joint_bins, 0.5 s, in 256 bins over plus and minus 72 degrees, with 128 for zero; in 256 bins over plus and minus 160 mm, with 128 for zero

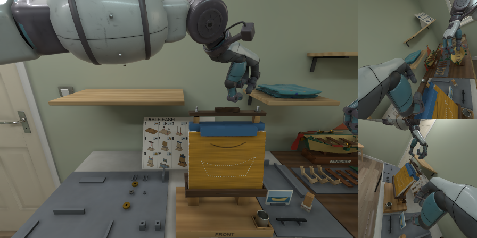R joints 87 77 -24 92 116 -86 -38, 646 -511 1206, 12 18 -98, 55 81 21, 34, tips 21 31 153, 33 85 154, 9 86 154. L joints 148 24 -91 98 89 -50 35, 718 -188 1286, 17 -20 -97, -63 73 -26, 17, tips 24 -32 133, 26 -85 135, 9 -54 92. Torso joints 398. Base. Head 0 20. Camera 242 0 1390, 94 0 -34, 0 -100 0

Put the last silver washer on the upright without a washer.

128 128 128 128 128 128 128 73 128 128 128 128 128 128 128 128 128 133 144 125 157 87 115 182 36 128 128 128 128 128 128 128 128 128 127 128 128 128 128 128
